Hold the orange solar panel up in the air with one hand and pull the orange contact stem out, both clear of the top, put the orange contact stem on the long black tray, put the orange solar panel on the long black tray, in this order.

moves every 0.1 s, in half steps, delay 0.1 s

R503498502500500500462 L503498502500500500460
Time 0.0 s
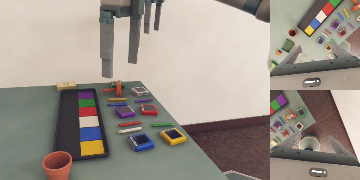C522 R525534524500600500541500591128e593477574 L496539386500600500540500591128e559456330

R497508489500496504500 L505496508500506500460
R485526470501490510500 L509494517502514501460
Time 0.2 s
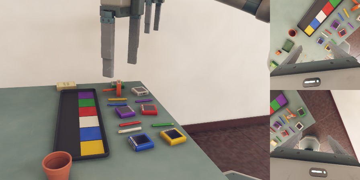C522 R525534524500600500540500591101e593477574 L496539386500600500541500591104e559456330

R472546446503484518500 L511490525502520501460
R464560427504478524500 L511490528502524501460
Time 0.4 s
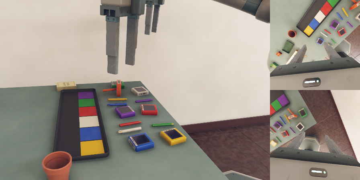C522 R523536522497600500537501593090e593478573 L496538387500600500545500589065e559456330

R458568414504474528500 L511490528502526501500
R456572410503472530500 L513490529502526501500
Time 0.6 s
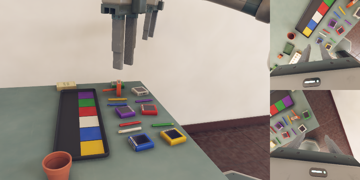C522 R519542515489599501531502595090e590480571 L497538390500600501551499586040e559456331

R455574408503472530500 L512490531503526502500
R455572408503472530500 L512488531503526502500
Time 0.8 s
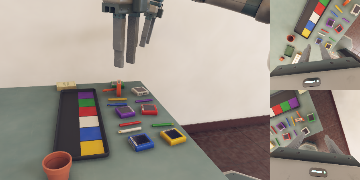C522 R515548507481598502523503597090e587484568 L498537392500600502558499581040e558455331

R454572409505472531500 L512490531503526499500
R453574411505472531500 L513490529503524499500
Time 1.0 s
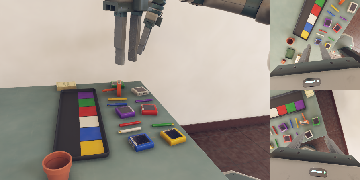C522 R511555499472596501514503599090e584488565 L499536395499600503564499577040e558455332

R452574417503474530500 L512490531502524501500
R454576428502474527500 L512490531502526501500
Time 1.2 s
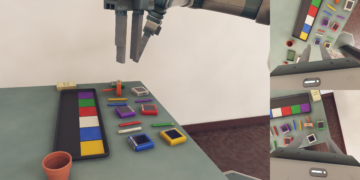C522 R506562491464593500506502600090e581492561 L500536397500600503570498572040e557455333

R456570445502478524500 L512490531502526501500
R459564468502482520500 L513490529502526501500
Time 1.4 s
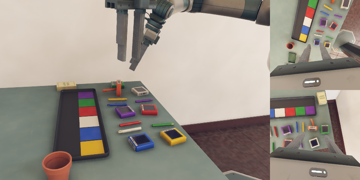C522 R502568485457590498498501600090e579497557 L500535400500600504575498566040e557454334

R468548483501488514500 L512490526502522501500
R480532495 L510492522503518499500
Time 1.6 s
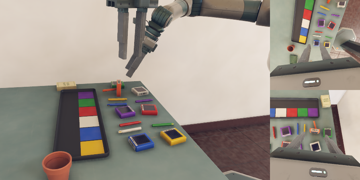C522 R498574482453588496493500600090e577501555 L501534402500600504580498560040e556454335

R491516499500498504500 L509494517503512499500
hold
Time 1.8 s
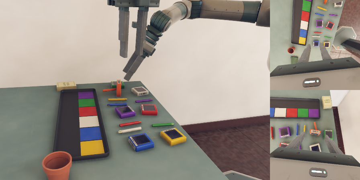C522 R496577482451587495491500600090e577504554 L502534404500600505583497556040e556453335

L503496502
hold
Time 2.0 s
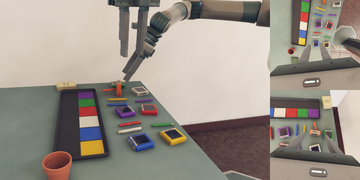C522 R496577482450587496491500600090e577505554 L502534405500600505584497554040e555453336

hold
hold
hold
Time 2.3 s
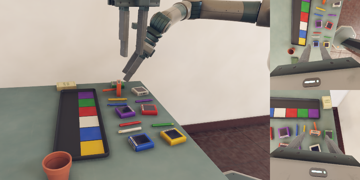C522 R496577482450587496491500600090e577505554 L502534404500600506584497554040e556453336

hold
R504496500 L506496501
R506496501
L506496501
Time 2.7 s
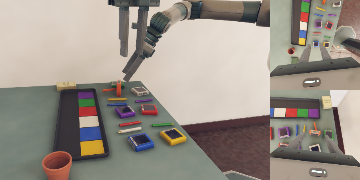C522 R496577482450587496491500600090e577505554 L502534404500600506584497554040e556453335

R503496502
L503496502
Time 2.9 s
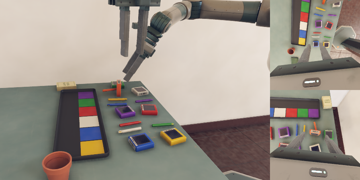C522 R496577482450587496491500600090e577505554 L502533404500600506584497554040e556453335

hold
hold
R491514499
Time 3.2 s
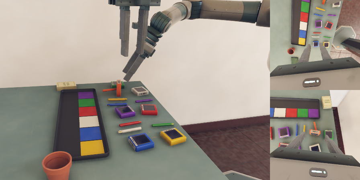C522 R496577482450587496491500600090e577505554 L502533405500600506584497554040e556453335

R479530499
R472546497
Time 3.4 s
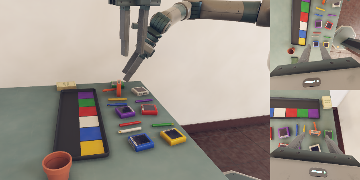C522 R495578482450587496491500600090e577505554 L502533405500600505584497554040e556453335

R472548497499498502500
R475544499
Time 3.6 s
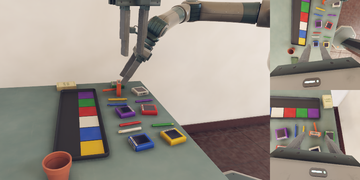C522 R492583482451587496491500600090e576508552 L502533405500600505584497554040e556453335

R479536499
R487524499
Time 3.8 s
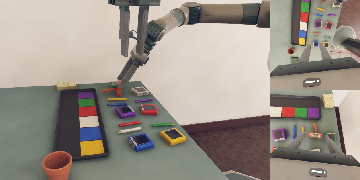C522 R490587482450587495490500600090e576511551 L502533405500600506584497554040e556453336

R494516499
hold
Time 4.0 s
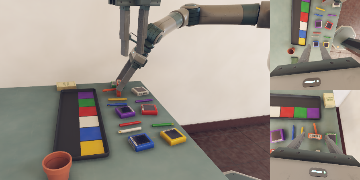C522 R489589481450587495490500600090e575512549 L502533405500600505584497554040e556453335

hold
hold
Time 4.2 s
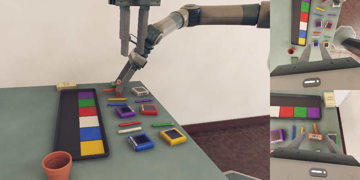C522 R488590481450587495490500600090e575513549 L502533405500600506584497554040e556453335

R502498501500500500460
R502498501500500500460
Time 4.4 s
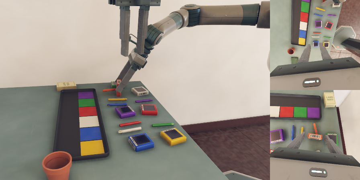C522 R488590481450586495490500600085e575513549 L502533405500600506584497554040e556453335

R502498501500500500460
R502496501500500500490
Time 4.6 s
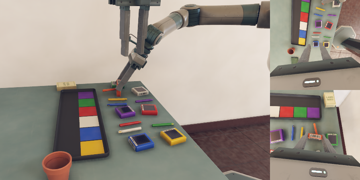C522 R488590481450587495490500600059e575513549 L502533405500600506584497554040e556453335

R502494501500500500490 L504498505499502502500
R502474501501498503490 L510504518502512501500
R503452499503494507500 L514508534502524501500
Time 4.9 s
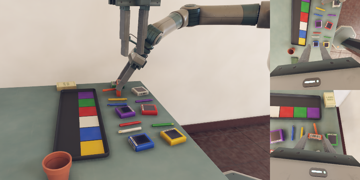C522 R488590481450587495490500600059e575513549 L502533405500600505584497554040e556453336

R511432490504484512500 L519512546503534502500
R521424480509474517500 L519512554503538502500
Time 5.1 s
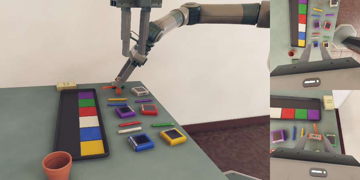C522 R488585481448586495488499599059e575511550 L504534408500600506588497547040e555453336

R534428467509468520500 L521514555503538502500
R547440456511466521500 L521512555503538502500
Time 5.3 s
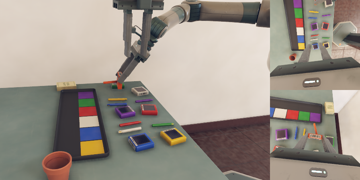C522 R490579479444583493480495598059e576507552 L505536413501600507593497536040e553453338

R554454449511464521500 L520514552504536500500
R559462444510464522500 L520516552504536500500
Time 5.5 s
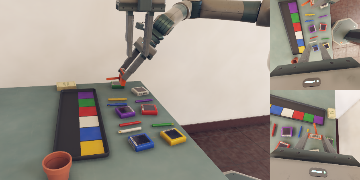C522 R494574475440579489470490595059e577504554 L507537417501600508597497525040e551453341

R561468441510464522500 L520518552504538500500
R564474440510466522500 L520520552503538502500
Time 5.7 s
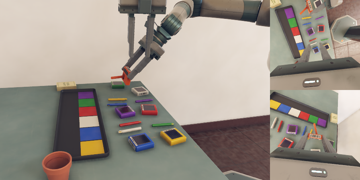C522 R499571470436576485461485591059e577502555 L508539422502600509599497514040e550453343

R564476440511466521500 L518522551503538502500
R565476439511466521500 L520526549506536501500
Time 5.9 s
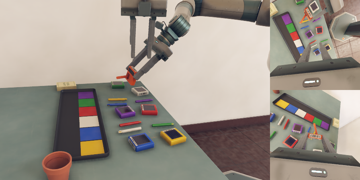C522 R504569465433572481453479586059e578501555 L510541426502600509600497503040e548453346

R565476439511466521500 L518530544506536501500
R564476440510466522500 L517536538504536500500
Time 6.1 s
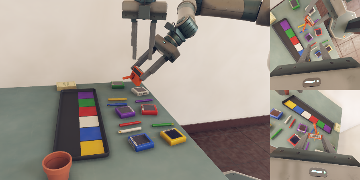C522 R509567459431568477446473580059e577500555 L511543430503599510600498491040e545453349

R562476444509468520500 L513542529503534502500
R555480451508470519500 L510544522503530502500
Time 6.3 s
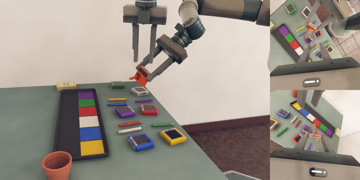C522 R515565454429565472440467573059e577500554 L512547433504599511598498480040e543455351

R540486464506478513500 L507536511502520501500
R528490477504486509500 L504524505
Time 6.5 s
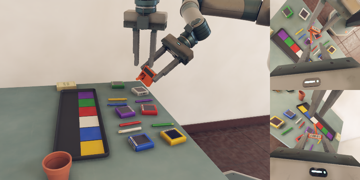C522 R519563450429562467436462567059e577499553 L513551435505599511596499472040e541457352

hold
hold
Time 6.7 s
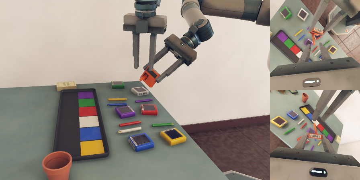C522 R521563448428560465435459564059e576499553 L513553435505599511595499469040e540458353

hold
L503498502
hold
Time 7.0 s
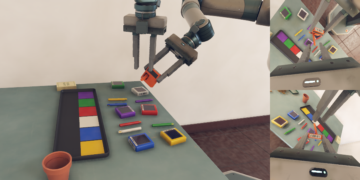C522 R521563448428560465434459563059e576499552 L513553435505599511595499469040e540458353

hold
L502518504e489518503
L501538505503500499500e484528504
L500550507
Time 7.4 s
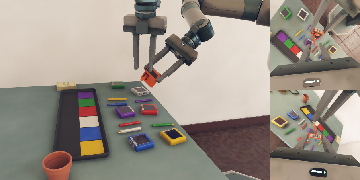C522 R521563448428560465434459563059e576499553 L513554436505599511595499469040e540459353

L500546507
L504532505
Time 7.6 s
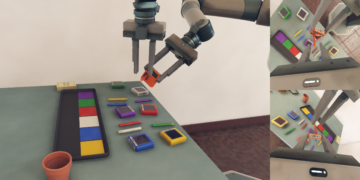C522 R521563448428560465434459564059e576499553 L513558436506599512595498469040e538461354

L504518505
L503508502
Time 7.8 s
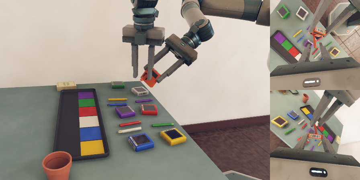C522 R521563448428560465434459564059e576499553 L513562436506599512595498469040e537463355

L503502502
hold
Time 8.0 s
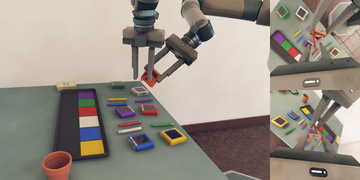C522 R521562448428560465434459564059e576499553 L513563437506599512595498469040e537463355

hold
L502498501500500500460
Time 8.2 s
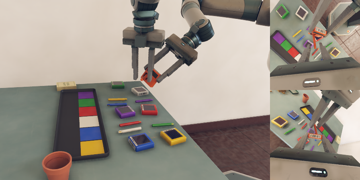C522 R521563448428560465434459564059e576499553 L513563437506599513595499469040e537463355

hold
hold
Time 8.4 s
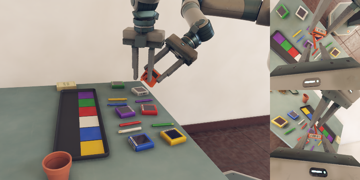C522 R521563448428560465434459564059e576499553 L513563437506599513595499469025e537463355

hold
L503496499
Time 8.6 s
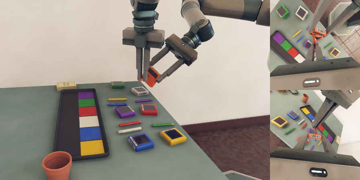C522 R521563448428560465435459564059e576499552 L513563437506599513595498469008e537463355

L502496497
L501496491
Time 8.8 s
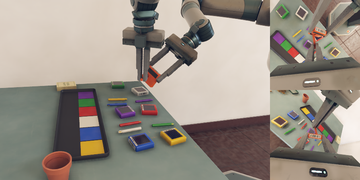C522 R521562448428560465434459563059e576499553 L513563437506599513595498469008e537463355

L498496485
L495494478499500502500
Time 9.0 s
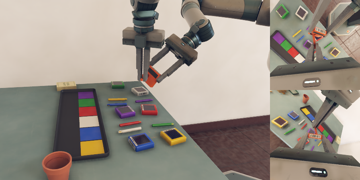C522 R521562447428560464434459563059e576499552 L513563436506599513595498469008e537463354

L493494473
L492494467
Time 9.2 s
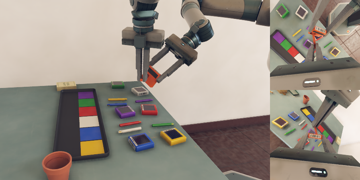C522 R521562447428559463434459563059e576500553 L512563434506599514595499469008e538464353

R504498505 L494494468
L494494471
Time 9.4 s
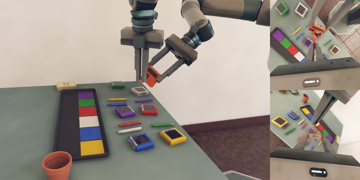C522 R521563448428560465434459564059e576499553 L511563431505599513595499469008e539464351

L495494478
L496494484
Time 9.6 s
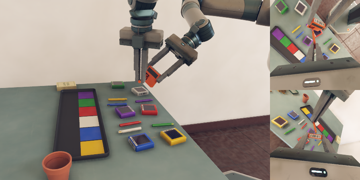C522 R521563448428560465435459564059e576499552 L511562429505599513595499469008e540465348

hold
hold
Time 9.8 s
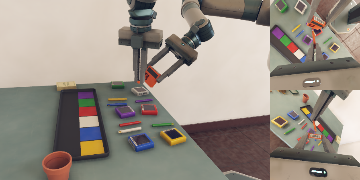C522 R521563447428560465434459564059e576499552 L510562427505599513595499469008e540465347

hold
R476500509498504496500 L486508480500492500500
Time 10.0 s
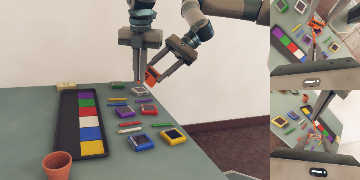C522 R521563448428560465434459564059e576499552 L510562427505599513595499469008e541465347

R449504518498510492500 L469518458502484501500
R418506528495516485500 L450528435504472500500
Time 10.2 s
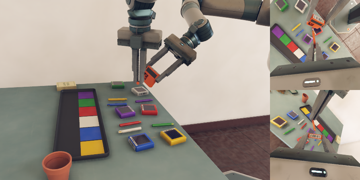C522 R519563448429561465435460565059e576499553 L509563426505599513596499471008e541465346

R401508534492522481500 L440532422506464501500
R390510539490528478500 L435534414505458503500
